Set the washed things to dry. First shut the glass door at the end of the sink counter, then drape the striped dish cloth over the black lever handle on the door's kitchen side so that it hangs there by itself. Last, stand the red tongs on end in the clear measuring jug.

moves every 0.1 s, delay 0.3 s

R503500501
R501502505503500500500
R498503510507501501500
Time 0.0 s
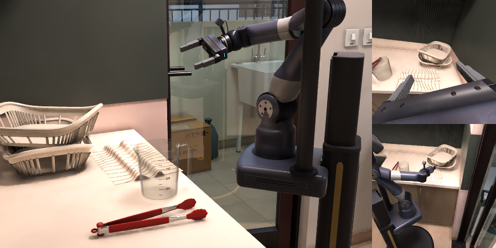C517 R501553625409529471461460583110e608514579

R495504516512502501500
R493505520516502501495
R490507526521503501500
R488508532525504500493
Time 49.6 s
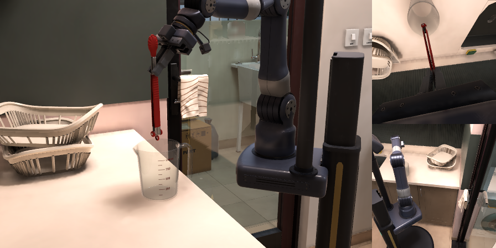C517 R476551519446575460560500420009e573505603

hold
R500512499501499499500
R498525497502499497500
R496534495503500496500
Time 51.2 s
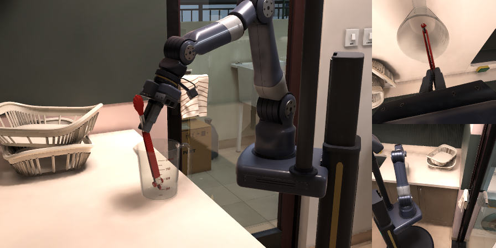C517 R469590514458585469560500420009e556511589

hold
R502500500
R502502500
R502504499501500500500
R502505500
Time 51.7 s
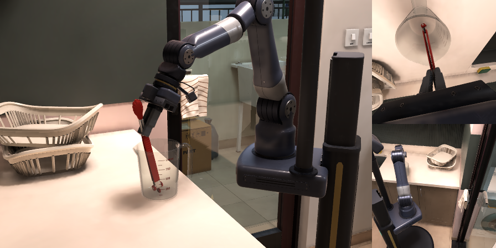C517 R469591514459586469560500420009e556511588

R502500501
hold
hold
hold
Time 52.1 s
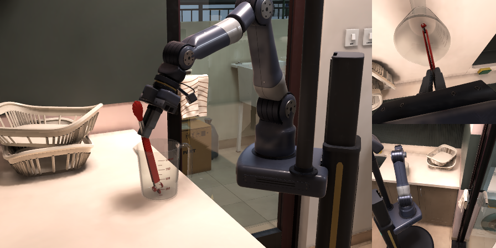C517 R469592514459586470560501420009e556511588

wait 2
R502500501500500500540
R501500500500500500540
R501500500500501500540
R502500501500501500540
R502500501500500500532
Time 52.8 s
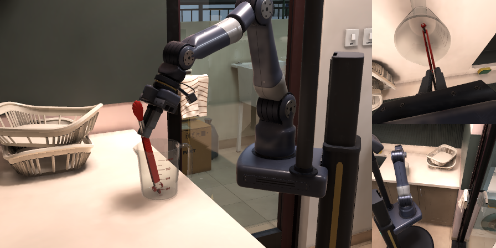C517 R469592514459586470560500420029e556512588

R502499501
hold
hold
R503499501500500500504
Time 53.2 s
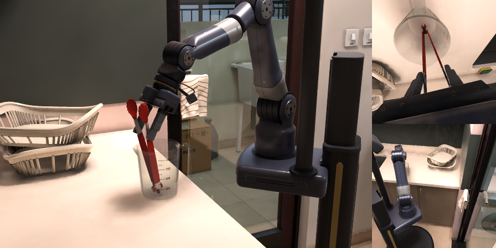C517 R469592514459586470559500419065e555512588

R507491505
R512481509499500500507
R516474512499500501500
R519472514499500502500
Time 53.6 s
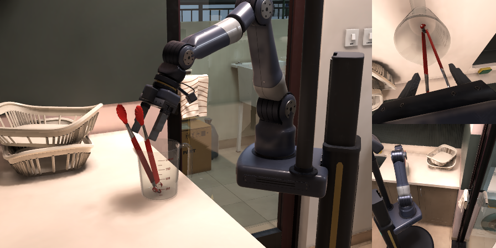C517 R470590514459586470559500419076e557511589

R525474518497500505500
R531476523494500507504
R533478524493500508500
R530481521494500508500
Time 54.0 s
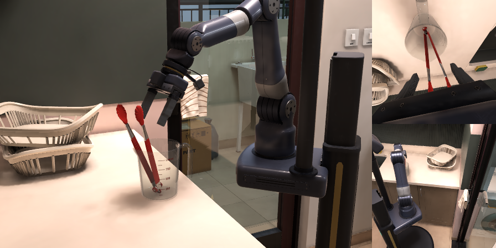C517 R476580519457584468559500419083e567506598

R523486517496500506500
R516491512497500504500
R509496506
hold
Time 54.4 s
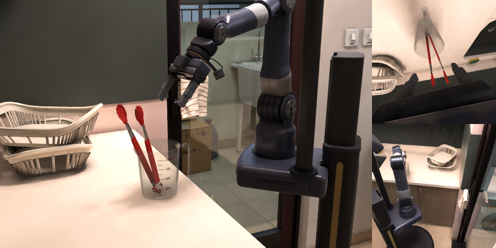C517 R489570529447575461559500419087e583504613

hold
hold
hold
hold
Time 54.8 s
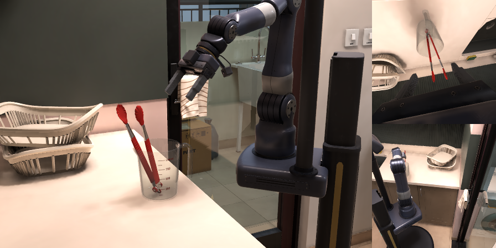C517 R492568531445573460559500419087e585504615

hold
hold
hold
hold
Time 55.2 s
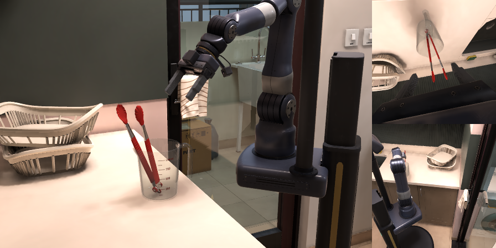C517 R492568531445573460559500419087e585504615

hold
hold
hold
